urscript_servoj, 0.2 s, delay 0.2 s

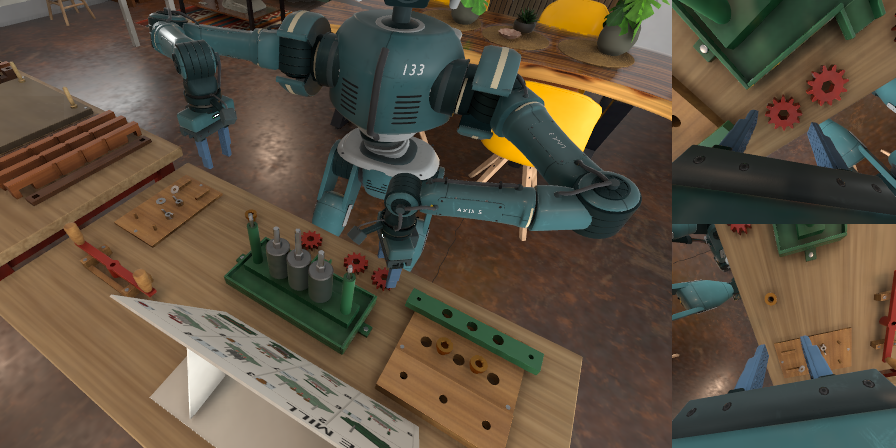R joints 101 78 -88 132 -79 98 -26, 319 -298 988, 0 1 -100, 99 -16 0, 46. L joints 85 41 -100 124 79 -81 24, 347 126 849, 0 0 -100, -87 -50 0, 70. Torso joints 357. Base. Camera 846 181 1475, -66 -24 -72, -38 92 5
servoj([1.7692, 1.3692, -1.5309, 2.3054, -1.3816, 1.7111, -0.4547]) # right
rq_move(148) # right
servoj([1.4794, 0.7157, -1.7422, 2.1589, 1.3820, -1.4200, 0.4157]) # left
rq_move(92) # left
set_torso([0.357])
set_base([0.000, 0.000, 0.0000])

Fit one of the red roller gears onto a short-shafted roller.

servoj([1.7642, 1.3705, -1.5347, 2.3070, -1.3881, 1.7054, -0.4554]) # right
servoj([1.4562, 0.7079, -1.7605, 2.1412, 1.3515, -1.3998, 0.4128]) # left
set_torso([0.359])
set_base([0.000, 0.000, -0.0001])
